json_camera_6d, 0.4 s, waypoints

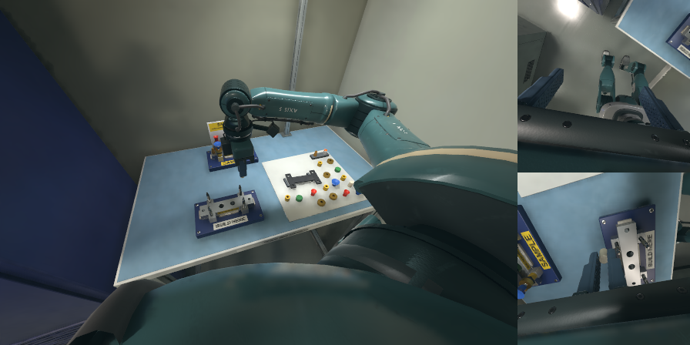R -49 -7 506, 0 70 72, 29 69 -67, 12. L -332 85 115, 0 70 71, 82 -40 40, 110. Base. Head -34 46. Camera 478, 0 -70 -71
{"right": {"position": [-0.049, -0.007, 0.506], "rotation": [0.958, -0.205, 0.200, 0.287, 0.689, -0.666], "gripper": 0.012}, "left": {"position": [-0.332, 0.085, 0.115], "rotation": [-0.566, -0.589, 0.577, 0.824, -0.404, 0.397], "gripper": 0.110}, "base": [0.000, 0.000, 0.000], "head": [-0.601, 0.795]}

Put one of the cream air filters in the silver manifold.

{"right": {"position": [-0.100, 0.049, 0.479], "rotation": [0.958, -0.204, 0.202, 0.287, 0.687, -0.667], "gripper": 0.000}, "left": {"position": [-0.332, 0.085, 0.115], "rotation": [-0.566, -0.589, 0.577, 0.824, -0.405, 0.396], "gripper": 0.110}, "base": [0.000, 0.000, 0.000], "head": [-0.599, 0.794]}
